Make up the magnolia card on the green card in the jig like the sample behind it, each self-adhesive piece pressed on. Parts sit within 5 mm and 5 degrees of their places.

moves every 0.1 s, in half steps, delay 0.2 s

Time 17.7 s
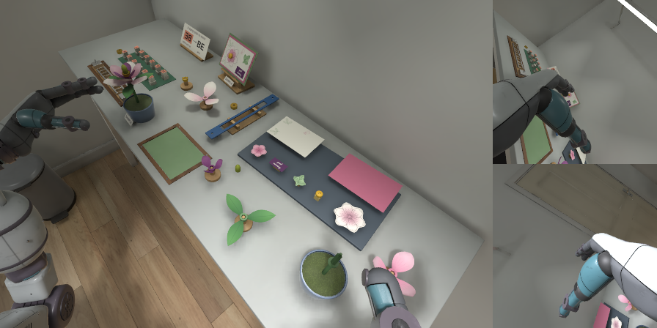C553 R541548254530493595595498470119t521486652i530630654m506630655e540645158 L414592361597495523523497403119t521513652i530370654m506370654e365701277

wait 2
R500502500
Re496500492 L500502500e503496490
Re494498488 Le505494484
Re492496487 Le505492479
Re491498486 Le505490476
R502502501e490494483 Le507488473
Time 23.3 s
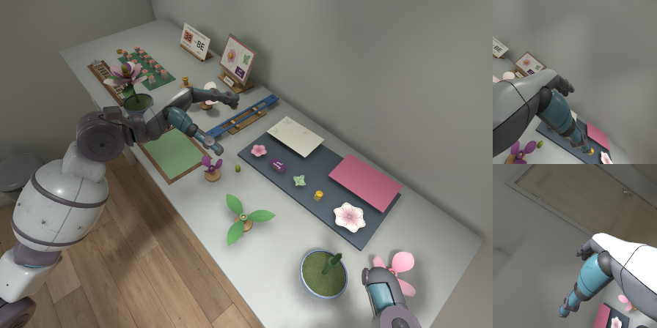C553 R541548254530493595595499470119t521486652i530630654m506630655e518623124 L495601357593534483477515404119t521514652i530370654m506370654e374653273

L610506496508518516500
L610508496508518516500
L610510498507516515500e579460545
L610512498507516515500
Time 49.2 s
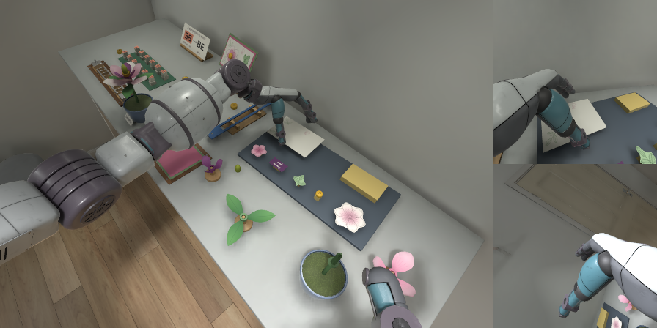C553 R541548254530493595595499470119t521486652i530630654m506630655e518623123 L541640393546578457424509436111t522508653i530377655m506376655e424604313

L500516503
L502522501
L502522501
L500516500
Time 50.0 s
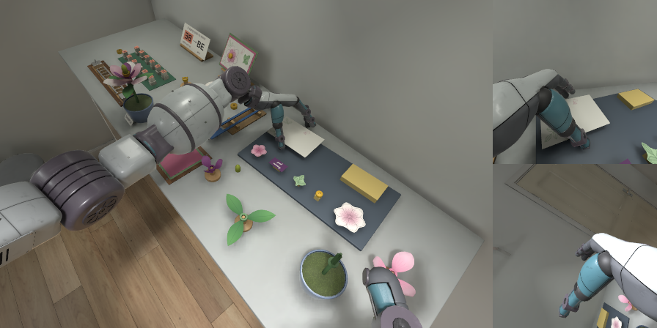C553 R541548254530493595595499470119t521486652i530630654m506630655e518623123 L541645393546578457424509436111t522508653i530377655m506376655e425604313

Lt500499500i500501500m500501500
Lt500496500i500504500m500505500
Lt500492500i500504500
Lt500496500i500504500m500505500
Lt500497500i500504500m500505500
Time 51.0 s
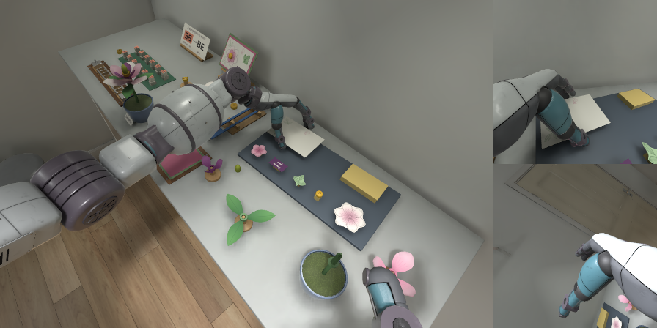C553 R541548254530493595595499470119t521486652i530630654m506630655e518623123 L542646393546578457424509436100t522503653i530383655m506382655e425604313

Li500502500m500503500
Lm500504500
hold
Lt499497500
L500498500i500501500
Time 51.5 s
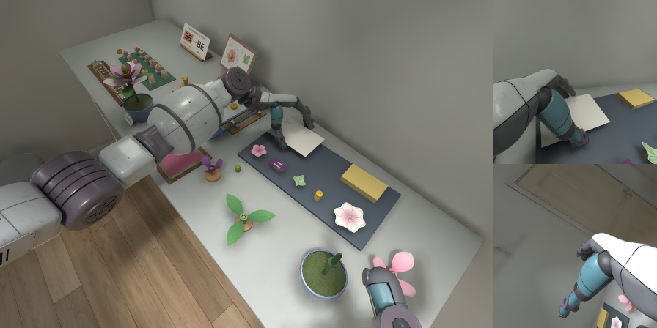C553 R541548254530493595595499470119t521486652i530630654m506630655e518623123 L541646393546578457424509436098t522501653i530385655m506382655e425604313

L500496500
hold
hold
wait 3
L500498500
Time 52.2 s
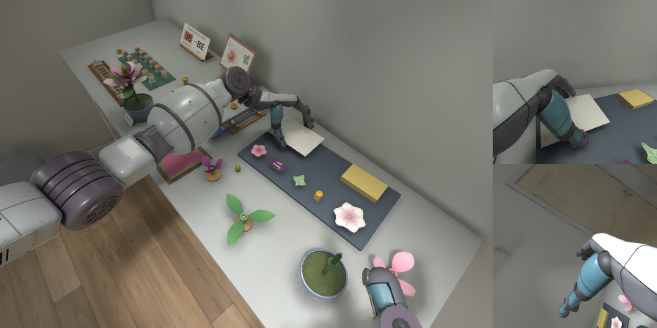C553 R541548254530493595595499470119t521486652i530630654m506630655e518623123 L541645393546578457424509435097t522501653i530385655m506382655e425604313

L500494500
L500490500
L500486500
L500482500498500499500
L499478502
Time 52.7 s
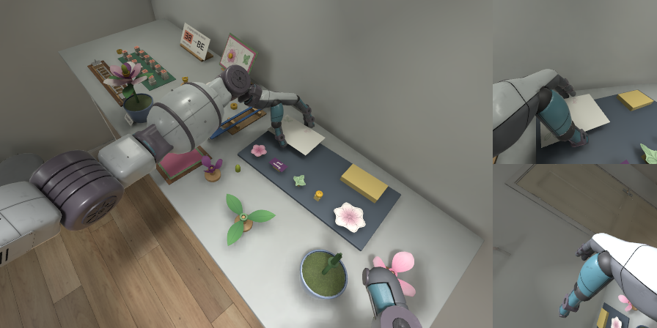C553 R541548254530493595595499470119t521486652i530630654m506630655e518623123 L542643393546578457424509435097t522501653i530385655m506382655e425604313

L496468499
L490460497
L472452497
L452446495500502500500
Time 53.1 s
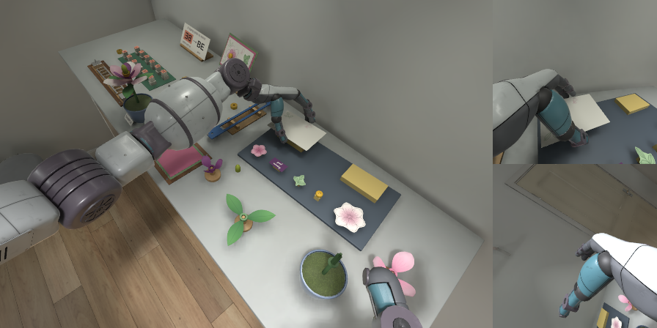C553 R541548254530493595595499470119t521486652i530630654m506630655e518623123 L541637393546578457424509435097t522501653i530385655m506382655e422604314

L427446492500504500500
L409454489498504499500
L398464490498504499500
L394472490
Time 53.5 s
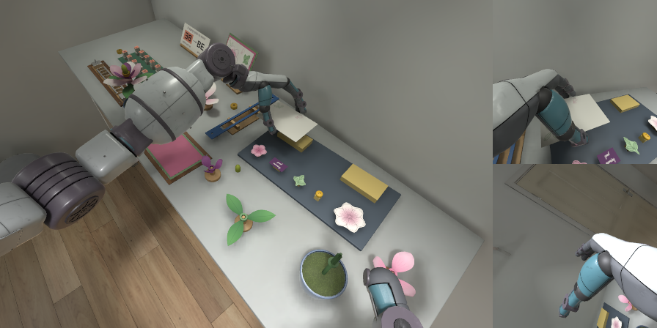C553 R541548254530493595595499470119t521486652i530630654m506630655e518623123 L526626391545578457424509436097t522501653i530385655m506382655e407610316

L392482488498504499500
L391490487497504500500
L392496488497504500500t501497501
L392502488497504500500
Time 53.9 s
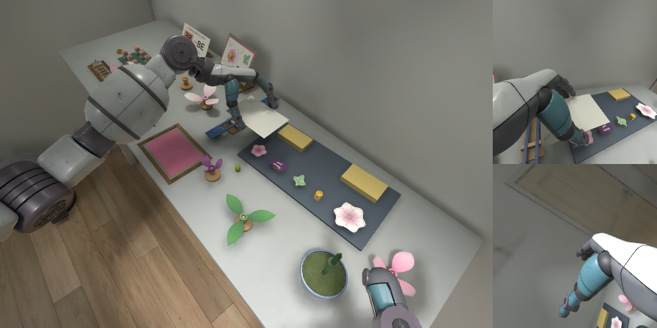C553 R541548254530493595595499470119t521486652i530630654m506630655e518623123 L504621388545578457423510437097t522501653i530385655m506382655e387616316

L391508487497506500500
L389512489
L391518490498504499500
L394524490497504500500
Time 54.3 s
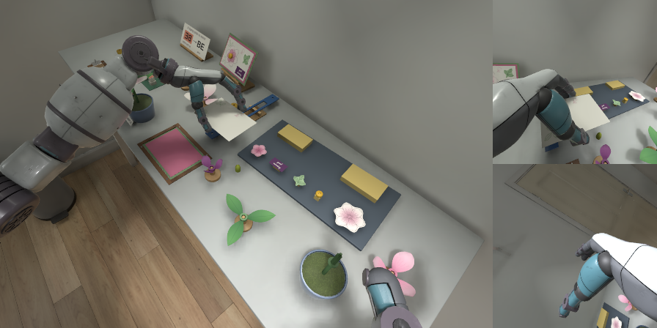C553 R541548254530493595595498470119t521486652i530630654m506630655e518623123 L481622386544578455421510439097t523501653i530385655m506382655e367620312

L397532489497504500500
L398542490499504502500
L408552490499504502500
L421556492
